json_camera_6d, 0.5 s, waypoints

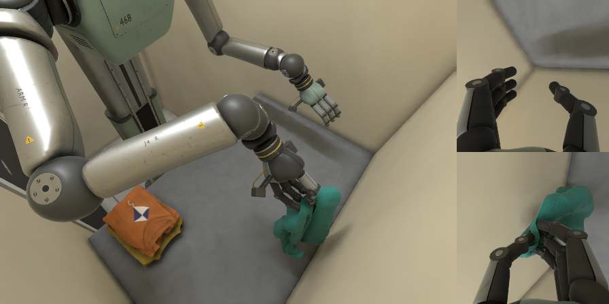R 181 109 500, 61 73 31, -55 11 83, 0, tips 0 -5 144, 23 15 144, 0 12 151, -23 1 144. L 367 -138 818, 66 65 39, -14 -41 90, 56, tips 0 38 145, 23 -36 147, 0 -36 146, -23 -36 146. Base. Camera 785, -2 -57 -82
{"right": {"position": [0.181, 0.109, 0.500], "rotation": [-0.577, 0.671, -0.466, -0.546, 0.106, 0.831], "gripper": 0.000, "thumb": [0.000, -0.005, 0.144], "index": [0.023, 0.015, 0.144], "middle": [0.000, 0.012, 0.151], "ring": [-0.023, 0.001, 0.144]}, "left": {"position": [0.367, -0.138, 0.818], "rotation": [-0.742, 0.647, 0.177, -0.138, -0.405, 0.904], "gripper": 0.056, "thumb": [0.000, 0.038, 0.145], "index": [0.023, -0.036, 0.147], "middle": [0.000, -0.036, 0.146], "ring": [-0.023, -0.036, 0.146]}, "base": [0.000, 0.000, 0.000]}

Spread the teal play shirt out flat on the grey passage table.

{"right": {"position": [0.182, 0.108, 0.500], "rotation": [-0.578, 0.671, -0.465, -0.542, 0.110, 0.833], "gripper": 0.000, "thumb": [0.000, 0.008, 0.137], "index": [0.023, 0.015, 0.144], "middle": [0.000, -0.008, 0.142], "ring": [-0.023, 0.000, 0.143]}, "left": {"position": [0.367, -0.137, 0.818], "rotation": [-0.742, 0.647, 0.177, -0.138, -0.405, 0.904], "gripper": 0.056, "thumb": [0.000, 0.037, 0.145], "index": [0.023, -0.035, 0.147], "middle": [0.000, -0.036, 0.147], "ring": [-0.023, -0.036, 0.146]}, "base": [0.000, 0.000, 0.000]}
